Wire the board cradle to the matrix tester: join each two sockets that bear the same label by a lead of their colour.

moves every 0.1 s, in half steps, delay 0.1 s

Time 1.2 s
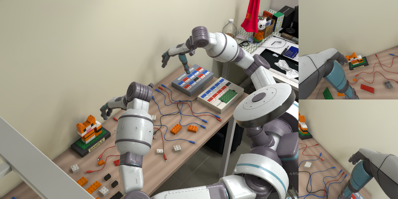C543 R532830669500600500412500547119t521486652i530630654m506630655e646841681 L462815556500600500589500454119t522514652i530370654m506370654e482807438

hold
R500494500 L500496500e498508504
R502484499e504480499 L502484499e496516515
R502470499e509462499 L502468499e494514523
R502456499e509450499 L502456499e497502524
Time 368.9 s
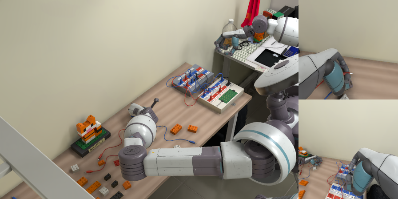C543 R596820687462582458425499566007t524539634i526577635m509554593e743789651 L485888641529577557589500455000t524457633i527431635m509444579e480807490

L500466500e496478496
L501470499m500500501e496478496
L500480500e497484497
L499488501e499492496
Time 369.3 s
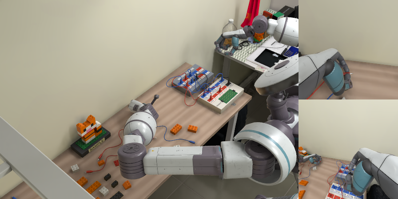C543 R596821687462582457425500566007t524539634i526577635m509554593e743789651 L486881641529577557589500455000t524457633i528431635m509444579e479803490

Le500498500
hold
hold
L496492496501500504500
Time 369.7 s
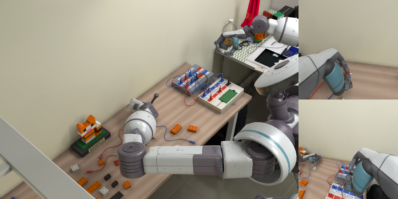C543 R596820687462582458425499566007t524539634i526577635m509554593e743789651 L486881641529577557589500455000t524457633i528431635m509444579e479803490

L493480490501502510500
L487464482502502517500
L480450475501504526500e496478471
L478442469503504530500e495472461
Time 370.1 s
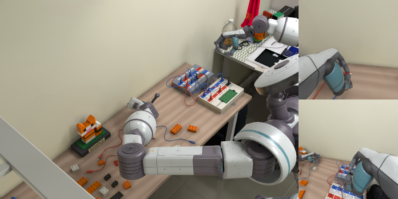C543 R596821687462582457425499566007t524539634i526577635m509554593e743789651 L483875638523579558588509454000t524457633i528431635m509444579e479801485

L475436466504504534500e497474457
L476434465502504536500t501495498e498476459
L475430463501504537500e498472453
L475430460501504537500i501505498e500474452
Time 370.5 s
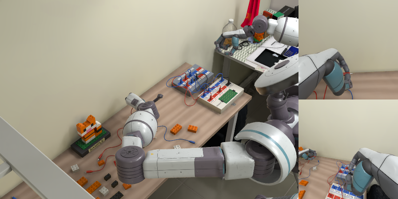C543 R596820687462582457425499566007t524539634i526577635m509554593e743789651 L477862631504581559582531451000t524457633i528431635m509444579e478795476

L475426460502504538500t501494497i501506497e501474450
L477428456502504538500t501493497e503474446
L477428453501502537500t501492496i501507496e504472448
L477428453499502538500t501491496i501508496e506476446
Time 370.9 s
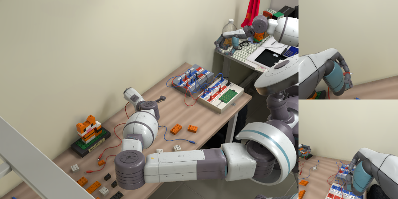C543 R596820687462582457425499566007t524539634i526577635m509554593e744789651 L471846622483579560568553450000t525457633i528432635m509444579e479789465

L477428451499502538500t501490496e509482444
L477430451501502537500m500500499e510480442
L476432449500502535500
L476430449498500537500
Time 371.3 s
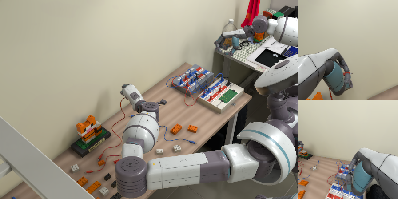C543 R596820687462582457425499566007t524539634i526577635m509554593e744789651 L466831612463571560551569449000t525456633i527431636m509444579e481785453

L477424448498500537500t501492497i501507496e516482443
L477418451498500540500t502491496i502508495e517478447
L480412454498500540500t501492496i501507496e518482449
Re500500500 L484406464497500538500t501491496i501508496e517480456
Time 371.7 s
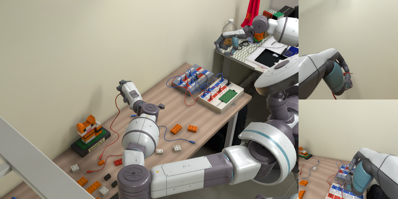C543 R596820687461582457425499566007t524539634i526577635m509554593e744789651 L460813601445559559529580447000t525456633i527431636m509444578e484781441

L489404472495498537500e512474465
L495400483497498535500i502509495e511472479
L499392493497498535500t501492496i501507496
L504398499496498531500t501493497
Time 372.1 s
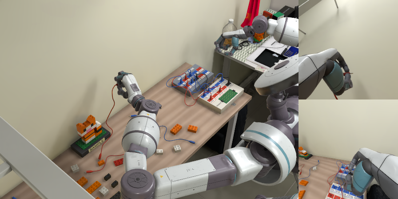C543 R596820687462582458425499566007t524539634i526577635m509554593e743789651 L457792596430544557508583445000t525456633i527431636m509444578e487775435

L507404505494498529500t501494497i501506497e503470506
L515408516494498529500t501493497e499462517
L525412528496496528500t501496498i501504498e495454534
L539426546494496527500
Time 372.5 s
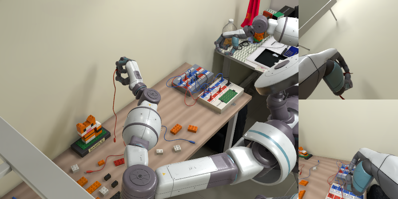C543 R596820687462582458425499566007t524539634i526577635m509554593e743789651 L459771598421530554491581442000t525456633i527431636m509444578e486768439

L550440562494496527500
L560460575493496525500e485456591
L566474583493496522500e487454603
L569486586493496519500e493454611
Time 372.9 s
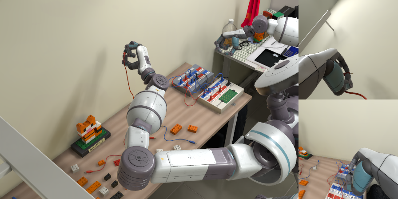C543 R596820687462582458425500566007t524539634i526577635m509554593e743789651 L469759611415517551478575438000t525457633i528431636m509444578e484758457

L569496586493496517500e497460613
L569506583492496515500e500468610
L567516577492498512500e504478606
L567528574492498510500e508480605
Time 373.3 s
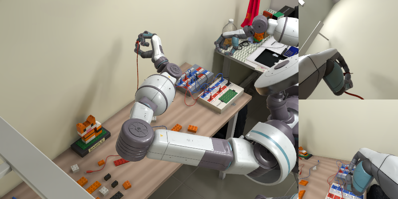C543 R596820687462582458425500566007t524539634i526577635m509554593e743789651 L484758629413509548471569433000t525457633i528431636m509444578e484751480

L570540572491496508500e511488608
L573548566491496508500e514496608
L572560559490496507500m500500501e517502603
L571568549490498504500e518510594
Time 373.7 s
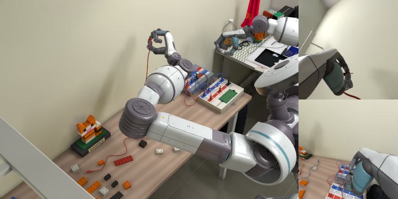C543 R596820687462582458425500566007t524539634i526577635m509554593e743789651 L498767643411507545469562428000t525457633i528431636m509444578e486750503

L572574538490498504500e519518590
L569578529490498501500e520524585
L568584522489496499500t500495498i501505498e518524577
L566582519489496497500e519526572
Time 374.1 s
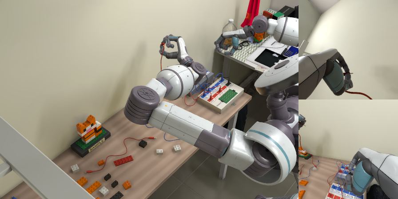C543 R596820687462582458425500566007t524539634i526577635m509554593e743789651 L513783651410509543469557424000t525457633i528431636m509444579e490755520

L566578516489498497500e522530569
L566580516489498494500e522538569
L569580516488496492500t500495498e529536574
Re501496499 L571578517486496491500e531538574
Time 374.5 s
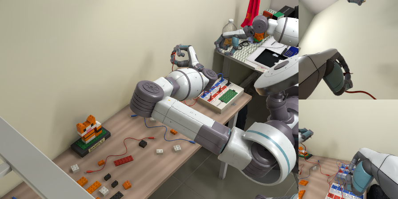C543 R596820687462582458425499566007t524539634i526577635m509554593e743790651 L527800654410515540472551419000t525457634i528432636m509444579e496761536

L575586518484498491500e532548571
L577570520486498491500e540538572
L577582517485496486500e539550570
Re500500500 L578570518485496486500e543546566
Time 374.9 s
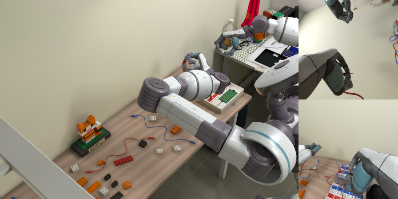C543 R596820687462582458425499566007t524539634i526577635m509554593e743789651 L543817658410525536477544413000t525457634i528432636m509444579e503771551

L580578517482498486500e541556560
L577560520485498486500e545542556
L576574513482498483500e545552553
L576566515481498485500e547556549
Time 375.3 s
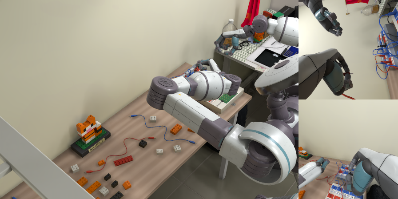C543 R596821687462582457425500566007t524539634i526577635m509554593e743789651 L559833661413538530484536408000t525457634i528432636m509444579e513782563

L580568517480498483500t500493497i500506497e540596539
L583568517478498482500t500495498i500505498m500500499e542640529
L578572516477498483500t500494497i501506497e551662521
L569568514482498486500t501493497e553656509
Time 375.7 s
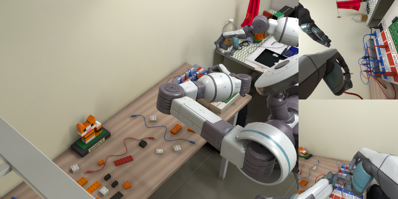C543 R596821687462582458425500567007t524539634i526577635m509554593e743789651 L577848664417552521489523403000t524457634i527432636m509444579e523807570

L559568512485500489500e557650497
L539568508490500492500i501507496e549634486
L520566504495500497500t501492497e540614475
L508558500499502499500t501491496i502508495e526588472
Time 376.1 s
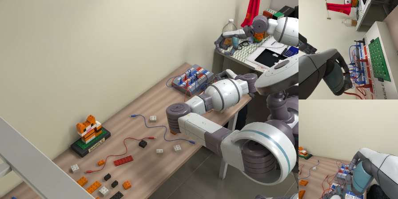C543 R596821687462582458425499567007t524539634i526577635m509554593e743790651 L587863666422560514492513401000t524457634i527432636m509444578e533836568

L503546500t501492496i502508496e515554478
L500534500t500493497i501507497
L500522500t500495498i500505498
L500516500t501494497i501506497e503514495
